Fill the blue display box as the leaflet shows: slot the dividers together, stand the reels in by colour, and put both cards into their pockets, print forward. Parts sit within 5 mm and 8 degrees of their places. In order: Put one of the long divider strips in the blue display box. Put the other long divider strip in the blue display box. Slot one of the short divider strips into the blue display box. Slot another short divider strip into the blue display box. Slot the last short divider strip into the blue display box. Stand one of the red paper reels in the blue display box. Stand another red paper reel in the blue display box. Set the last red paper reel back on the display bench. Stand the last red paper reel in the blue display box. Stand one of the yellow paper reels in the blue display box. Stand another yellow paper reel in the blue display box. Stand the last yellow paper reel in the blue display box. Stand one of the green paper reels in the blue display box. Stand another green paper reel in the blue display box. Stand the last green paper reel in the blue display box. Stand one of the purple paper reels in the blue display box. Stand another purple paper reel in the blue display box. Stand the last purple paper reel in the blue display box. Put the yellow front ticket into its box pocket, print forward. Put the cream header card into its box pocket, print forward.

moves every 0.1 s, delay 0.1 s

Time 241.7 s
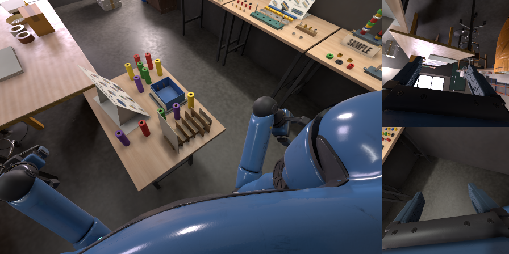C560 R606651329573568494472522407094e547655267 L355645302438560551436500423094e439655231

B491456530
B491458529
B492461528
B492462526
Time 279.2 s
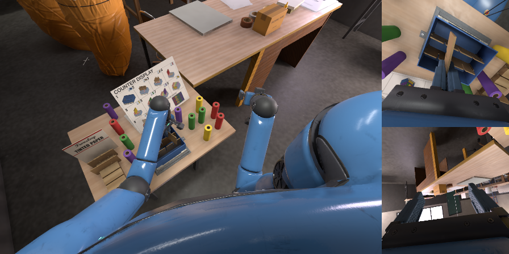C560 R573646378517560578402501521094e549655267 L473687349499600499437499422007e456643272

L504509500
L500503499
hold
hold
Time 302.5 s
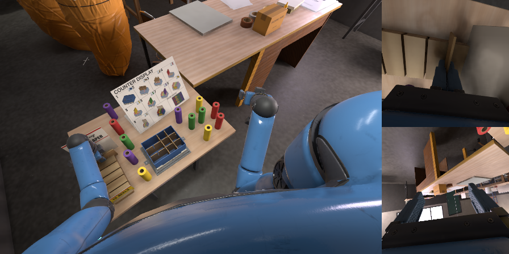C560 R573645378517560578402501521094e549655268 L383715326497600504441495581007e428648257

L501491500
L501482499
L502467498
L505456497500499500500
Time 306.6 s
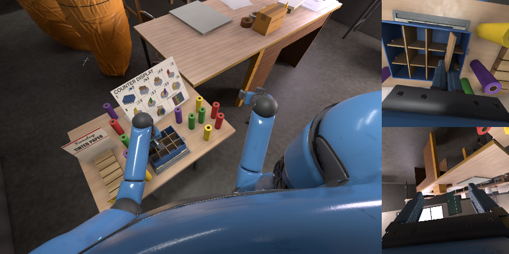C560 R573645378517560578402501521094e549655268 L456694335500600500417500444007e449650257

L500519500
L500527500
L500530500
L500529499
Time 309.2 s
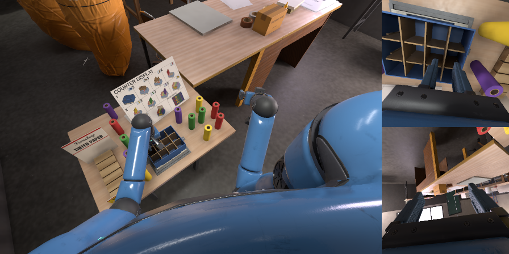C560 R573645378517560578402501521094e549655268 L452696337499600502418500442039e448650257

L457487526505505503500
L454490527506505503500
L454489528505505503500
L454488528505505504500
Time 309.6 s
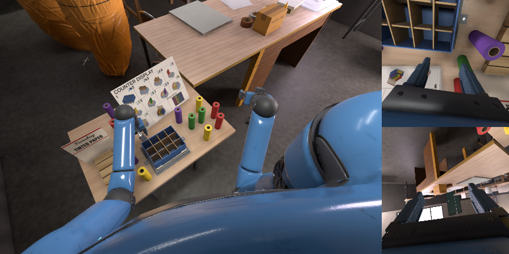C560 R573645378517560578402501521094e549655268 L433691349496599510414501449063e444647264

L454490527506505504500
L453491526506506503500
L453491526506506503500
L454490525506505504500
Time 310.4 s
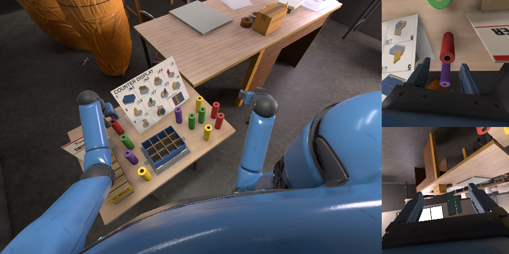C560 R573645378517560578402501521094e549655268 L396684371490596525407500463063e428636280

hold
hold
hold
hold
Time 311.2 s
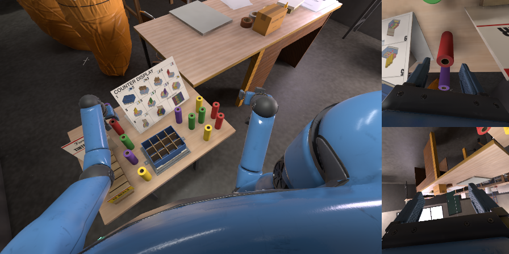C560 R573645378517560578402501521094e549655268 L394689372489596527407500464063e427636280

L500524500
L500516500
L500508500500500500500
hold
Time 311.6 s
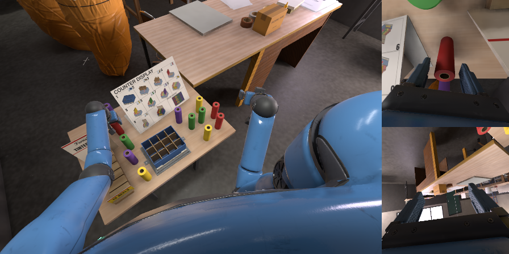C560 R573645378517560578402501521094e549655268 L394700372489596527407500464063e427635281

hold
L500499500500500500460
L500499500500500500460
L500499500500500500460
hold
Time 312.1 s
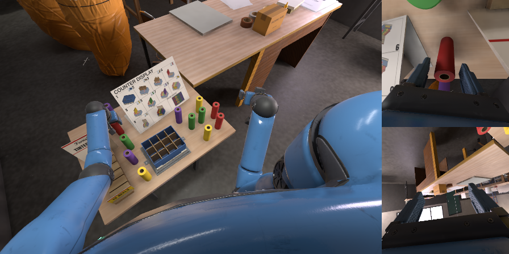C560 R573645378517560578402501521094e549655268 L394700372489596527407500464062e427635281

L500500500500500500460
L500500500500500500460
L500499500
L500492500
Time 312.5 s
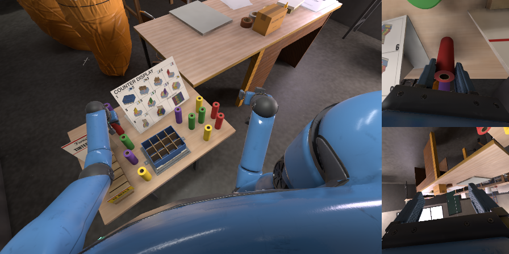C560 R573645378517560578402501521094e549655268 L394700372489596527407500464040e427635281

L501482499
L506469498500501500500
L513460496500503500500
L528465491500506500500
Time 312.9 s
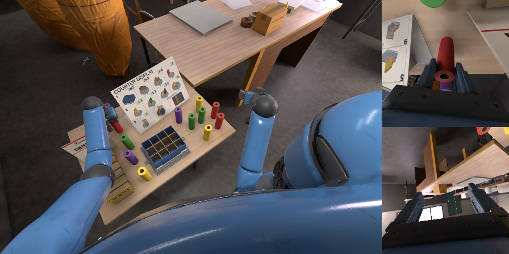C560 R573645378517560578402501521094e549655267 L396690371490596527406500465040e428636280

L541476485499509500500
L547482481499511500500
L547484479500511499500
L546485476500511499500
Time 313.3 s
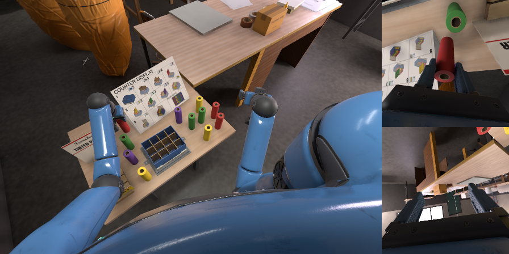C560 R573645378517560578402501521094e549655268 L413679365493596528402500478040e434642274

L544485473500511500500
L542485470500511500500
L540485467500511499500
L537485464500511499500
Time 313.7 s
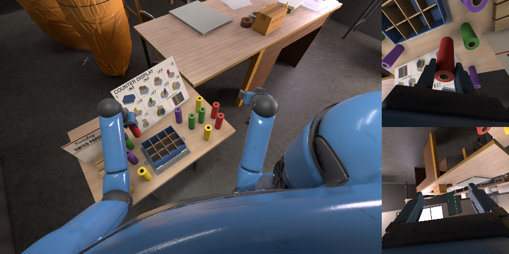C560 R573645378517560578402501521094e549655268 L432672352498595530400500494040e442648263

L535486463500511500500
L532493463500511500500
L528501466499510500500
L518510477499507500500
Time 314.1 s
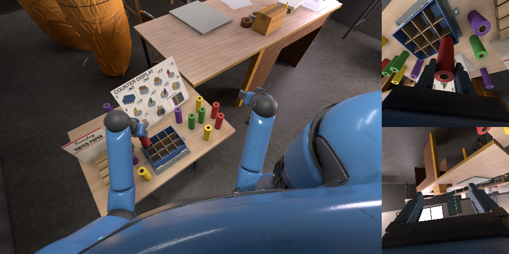C560 R573645378517560578402501521094e549655268 L447668336503595530401500511040e446652251

L507514489
L501510497
L500504499
hold
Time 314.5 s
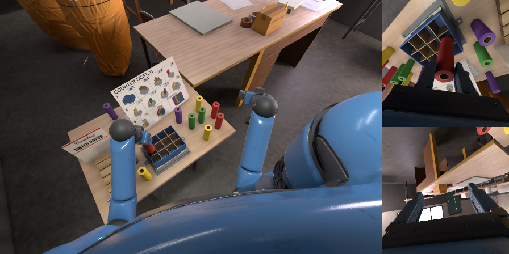C560 R573645378517560578402501521094e549655268 L450672332504596529401500515040e447654244

hold
hold
L500499500
hold
L499499500
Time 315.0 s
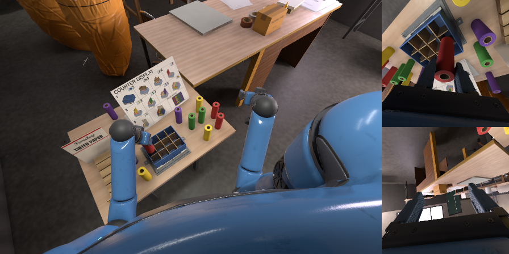C560 R573645378517560578402501521094e549655268 L450672332504596529401500515040e447654244

hold
L500499500
hold
hold
L500503499
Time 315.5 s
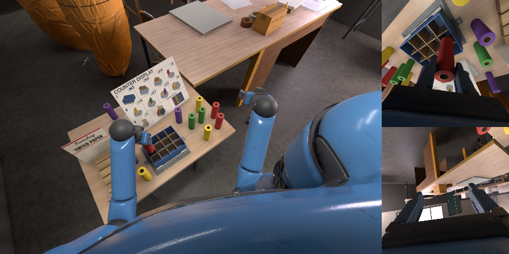C560 R573645378517560578402501521094e549655268 L450672331504596529401500515040e447654244

L500507499
L500508499
L500509500
L500517500
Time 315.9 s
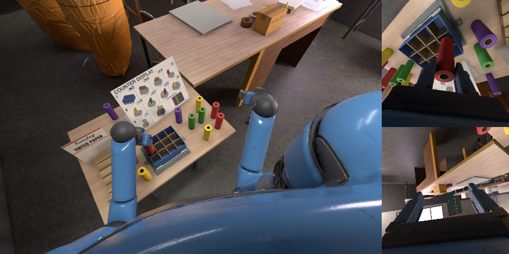C560 R573645378517560578402501521094e549655268 L450675331504596529401500515040e447654243

L500526499
L500535499
L500540499
L500534499
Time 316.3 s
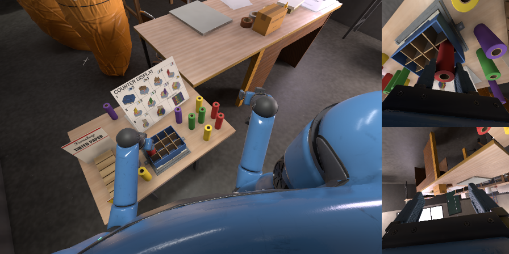C560 R573645378517560578402501521094e549655268 L450689331504596529401500515040e446655238

L500524500
L500512500
L500503500
hold
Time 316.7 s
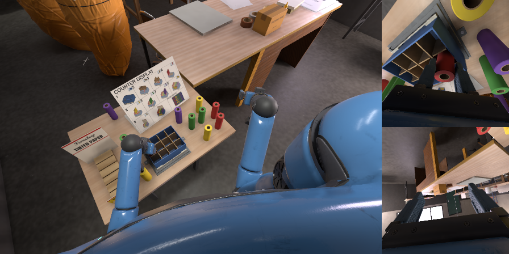C560 R573645378517560578402501521094e549655268 L450697331504596529401500515040e446655236

hold
R495501501498499500500 L500500500500500500510
R490505502495497500469 L500499500500500500507
R482519503490494501500 L500492500
R474533503487492501500 L500484500
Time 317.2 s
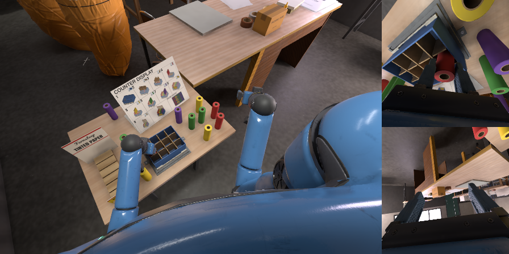C560 R570647379515564575402502518094e549655269 L450697331504596529401500515040e446655236

R470538504485491501500 L500481500
R469539504485490501500 L500481500
R468541503485490501500 L500481500
R468542503484490501500 L497480500500499500500
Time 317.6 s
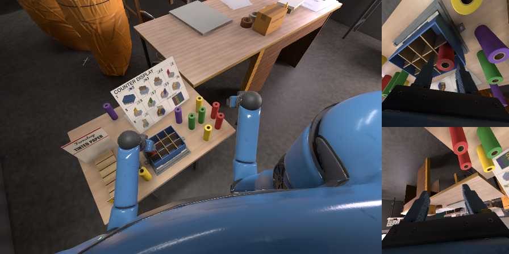C560 R557665381504580560400503503064e549655274 L450689331504596529401500515047e446655237

R471539502485491501500 L488473498503496500500
R476534501487492501500 L477467495505493501500
R485527500491495501500 L466474491507489503500
R493519499496498500500 L458484488509486503500
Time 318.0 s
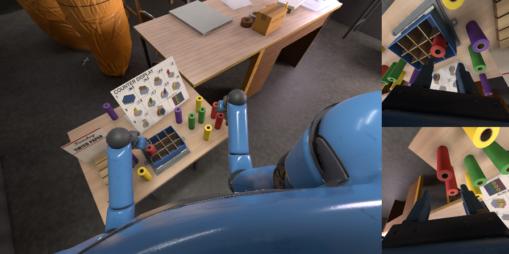C560 R545682381497591542400501490063e548654280 L442676330500594535400498507047e446655237

R498509499 L453487486509486503500
R500502499 L452485485508486504500
L452483486508486504500
R500500500 L452481487508485504500
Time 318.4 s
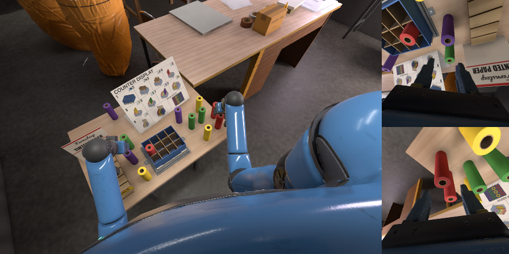C560 R544685382496592540401501489063e548654282 L422670324488588546401494485047e446655230

L451481486508485504500
L450483486508485504500
L450484485509485504500
L451483483509485505500
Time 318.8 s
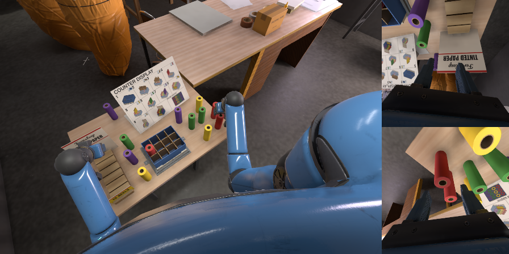C560 R544686382496592540401501489063e548654281 L403663319474582551407493465047e447655226

L451482482508485505500
L451482482508485504500
L451482483509485504500
L451483484509485504500
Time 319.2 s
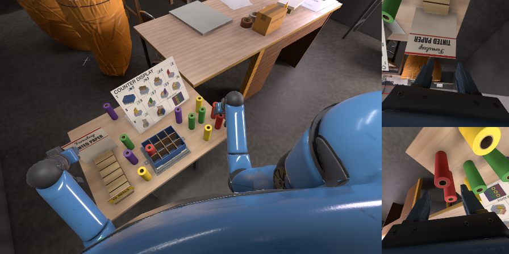C560 R544685382496591540401501489063e548654281 L378654310456572554419494442047e447655227

L453483484509485504500
L457484485508486504500
L468488488506490503500
L479493492504493502500
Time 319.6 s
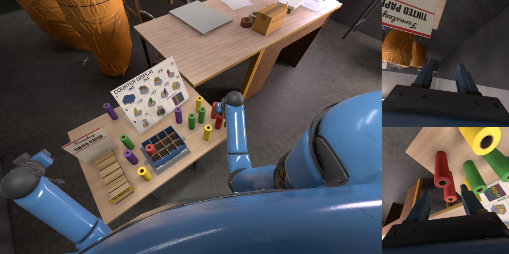C560 R544685382496592540401501489063e548654281 L359647303441562552433499426047e444655230

L490496496
hold
hold
hold
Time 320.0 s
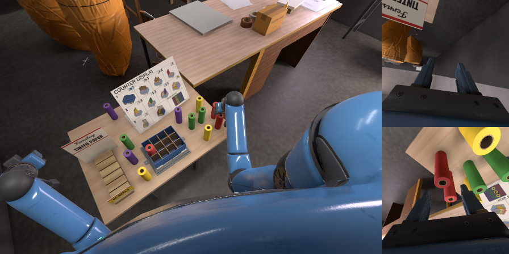C560 R544685382496592540401501489063e548654281 L355645302438560551436500423047e442655231

hold
hold
R499499500 L500501500
hold
hold
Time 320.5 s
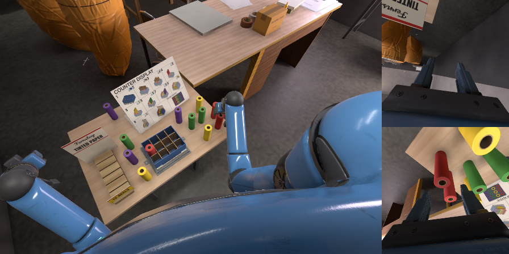C560 R544685382496592540401501489063e548654281 L355646302438560551436500423047e442655230

hold
R500491500500500500507
R500485501501501500500 L500500499
R501495504505505500500
R503510508509509500500
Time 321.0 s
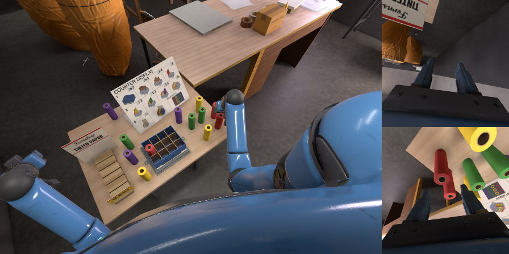C560 R544682382497591541401501490063e548653282 L355646302438560551436500423047e442655230

R504525509512512499500
R505534510513514499500
R506536513512513500500
R506534515511512500500
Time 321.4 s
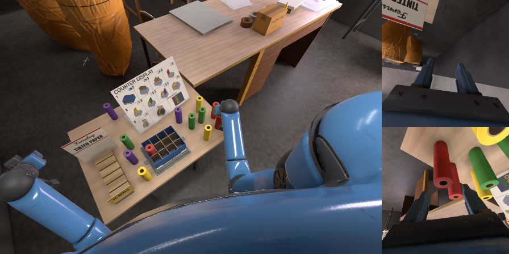C560 R546691386506583555400502508070e547655275 L355646302438560551436500423047e443655230

R504528511508508500500
R502521505
R501512501501501500500
hold
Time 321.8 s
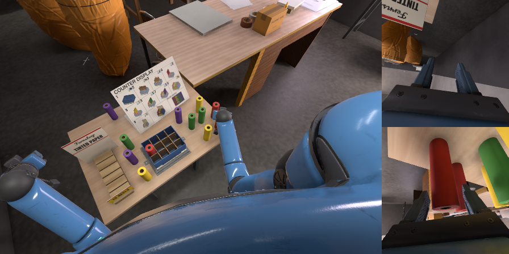C560 R547704391513577563402500519070e547655274 L355646302438560551436500423047e443655230

hold
hold
R502501501500503500500
R504503504500507500500
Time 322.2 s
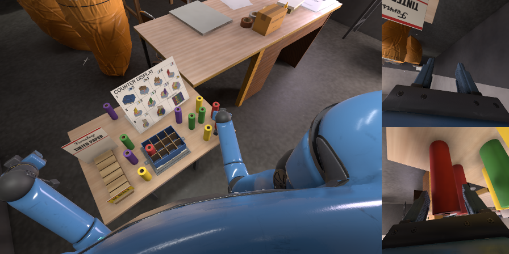C560 R547705391513577563402500520070e547655275 L355646302438560551436500423047e442655230

R507505507500511500500
R509507508500515500500
R509510508500516500500
R508514507500514500500
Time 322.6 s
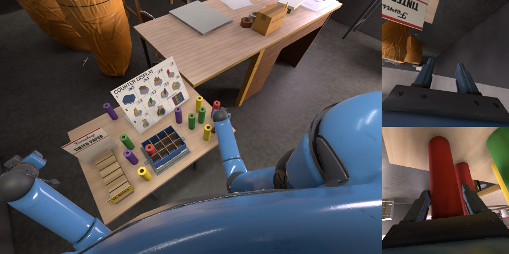C560 R550707393523577560407500536070e546654279 L355646302438560551436500423047e442655230

R506529503499508500500
R504543502499503499500
R505552502
R503506512500500500500 L503500513
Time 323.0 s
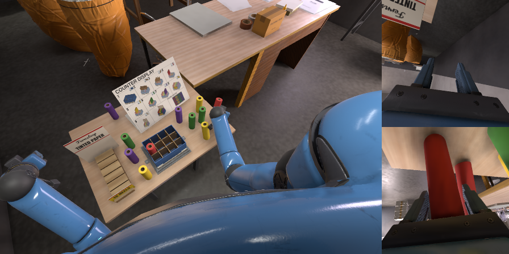C559 R552708399529578556412499547070e546653290 L355646303438560551436501423047e444656235

R503504514
hold
hold
hold
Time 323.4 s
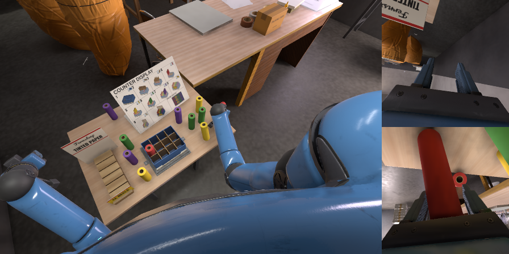C560 R551707397527579555412498547070e545652285 L355646301438560551436500423047e442655229

R502506497 L501500497
R502505501
R502504503
hold
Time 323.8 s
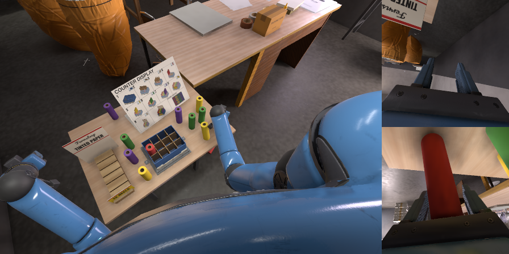C559 R551708398528578556412498547070e545652287 L355646302438560551436500423047e443655232

hold
hold
R502503499502500498500 L500500500
R502501500503500498500
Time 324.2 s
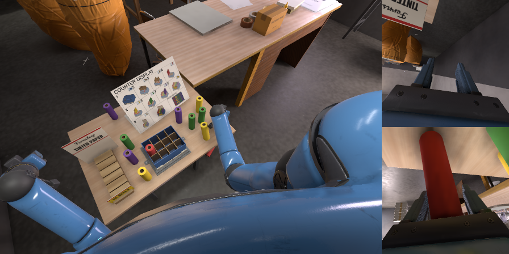C560 R551707397528578556412498547070e545652286 L355646302438560551436500423047e443655230

R502499502504500498500
R501497503504500498500
R501496502504500498500
R500496501503499498500
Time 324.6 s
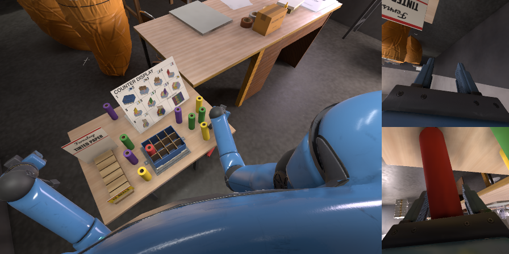C560 R552707397531575559412499547070e545653284 L355646302438560551436500423047e442655230

R499497500502497499500
R498498500501496500500
R498499500500495500500
R497500501500494500500
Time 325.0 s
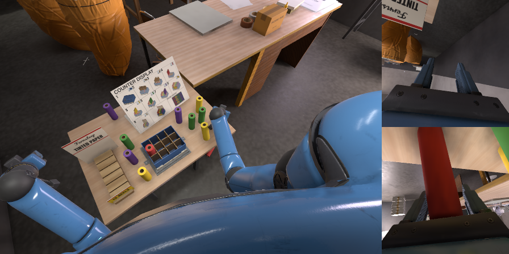C560 R551705398530573562410499544070e545653283 L355646302438560551436500423047e443655230

R497500502500493500500
R497500501500493500500
R497500501500493500500
R497500501500494500500
